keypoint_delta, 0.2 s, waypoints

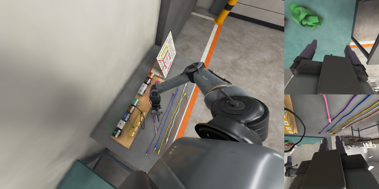R 126 848 90, 9 68 -73, 98 6 18, 28. L -447 753 -495, 0 100 0, 71 0 71, 94. Base. Head -45 68. Camera 975, 0 93 37, 100 0 0

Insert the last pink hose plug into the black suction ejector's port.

R498546492498484487499480481 L500500500 B500500500
